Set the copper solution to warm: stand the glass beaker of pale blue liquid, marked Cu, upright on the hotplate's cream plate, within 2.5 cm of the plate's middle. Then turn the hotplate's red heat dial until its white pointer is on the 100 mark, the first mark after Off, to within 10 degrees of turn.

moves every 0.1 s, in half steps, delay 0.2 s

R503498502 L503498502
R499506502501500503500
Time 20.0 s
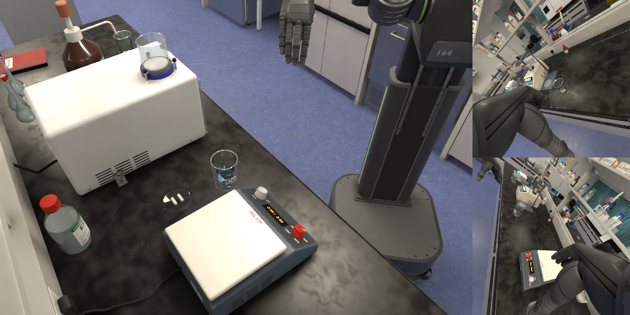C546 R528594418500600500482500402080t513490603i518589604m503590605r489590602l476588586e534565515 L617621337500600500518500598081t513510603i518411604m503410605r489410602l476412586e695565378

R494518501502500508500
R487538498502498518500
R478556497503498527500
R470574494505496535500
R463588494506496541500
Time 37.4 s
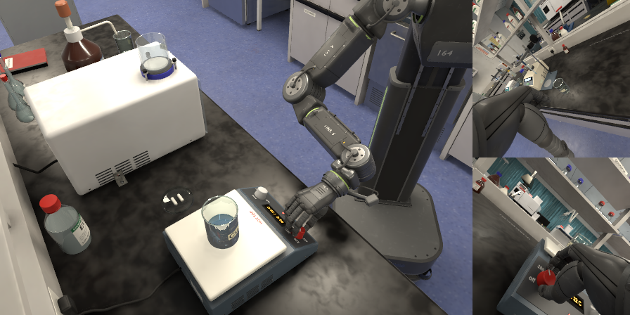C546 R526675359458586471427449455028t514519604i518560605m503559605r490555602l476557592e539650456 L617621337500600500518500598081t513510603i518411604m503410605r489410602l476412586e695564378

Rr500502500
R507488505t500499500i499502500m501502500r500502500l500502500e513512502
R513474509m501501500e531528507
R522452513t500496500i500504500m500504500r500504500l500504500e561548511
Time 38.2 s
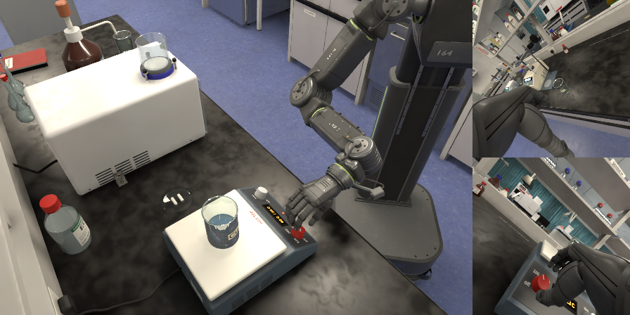C546 R529669360459586470427449454043t513511605i518567605m503567605r490567602l477569592e546656457 L617621337500600500518500598081t513510603i518411604m503410605r489410602l476412586e695564378

R515402517t500499500i500501500m500501500r500501500e625534446
R511422515t500494500i500506500m500506500r500506500l500503499e601518446
R509440511t500495500i500505500l500504499e576508453
R507462507m500504500e549502468
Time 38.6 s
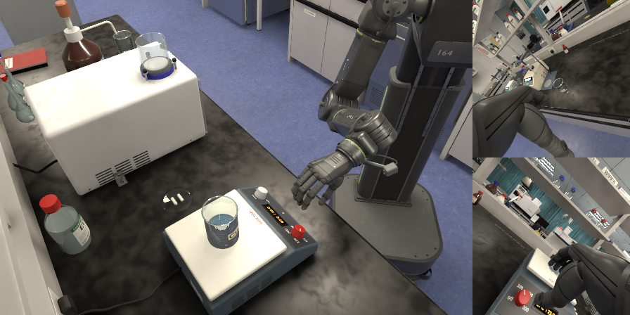C546 R532652363459586470427449454052t513507605i518572605m503572605r490573602l477574592e567665452 L617621337500600500518500598081t513510603i518411604m503410605r489410602l476412586e695564378

hold
hold
hold
R501498503
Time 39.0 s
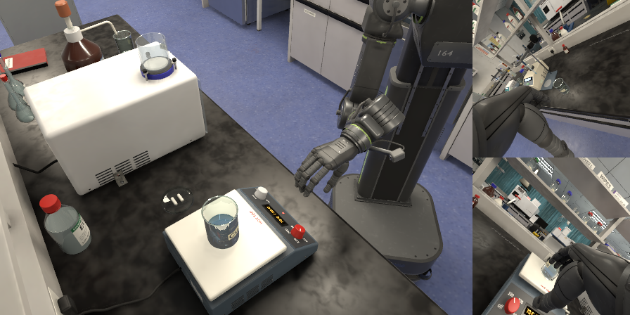C546 R533645364458586471427449455061t513503605i518576605m503576605r490577602l477577591e576666447 L617621337500600500518500598081t513510603i518411604m503410605r489410602l476412586e695565378

hold
hold
hold
hold
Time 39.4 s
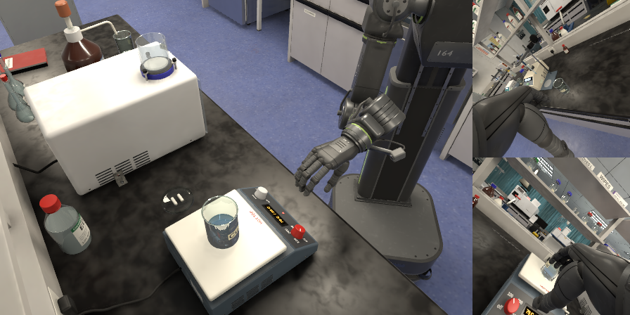C546 R533645364458586471427449455061t513502605i518576605m503576605r490577602l477577591e577666447 L617621337500600500518500598081t513510603i518411604m503410605r489410602l476412586e695565378

hold
hold
hold
hold
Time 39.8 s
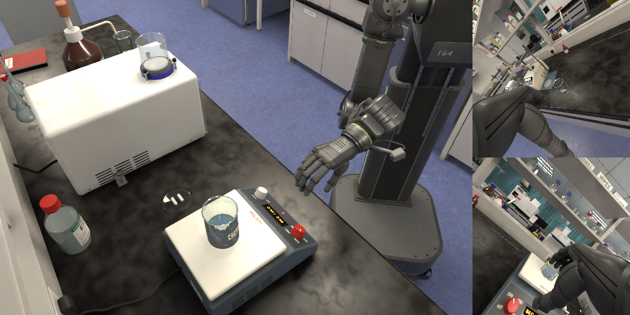C546 R533645364458586471427449455061t513502605i518576605m503576605r490577602l477577591e577666447 L617621337500600500518500598081t513510603i518411604m503410605r489410602l476412586e695565378

hold
hold
hold
hold
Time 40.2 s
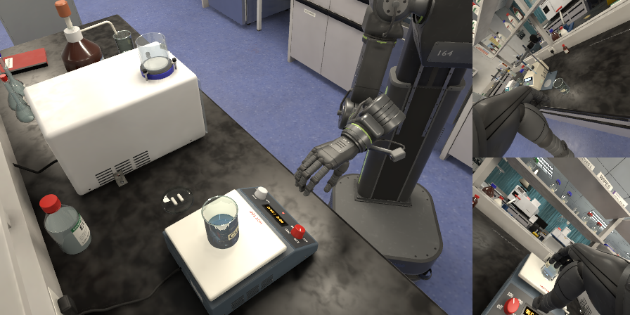C546 R533645364458586471427449455061t513502605i518576605m503576605r490577602l477577591e577666447 L617621337500600500518500598081t513510603i518411604m503410605r489410602l476412586e695565378

hold
hold
hold
hold
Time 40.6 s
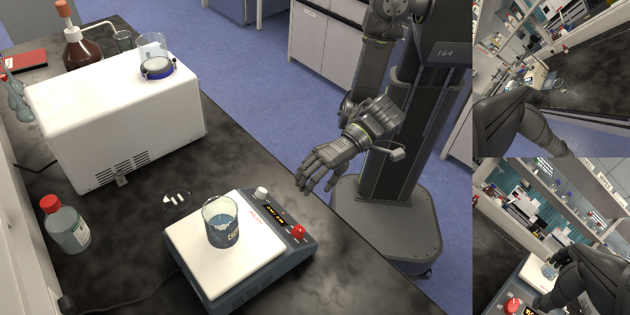C546 R533645364458586471427449455061t513502605i518576605m503576605r490577602l477577591e577666447 L617621337500600500518500598081t513510603i518411604m503410605r489410602l476412586e695565378

done
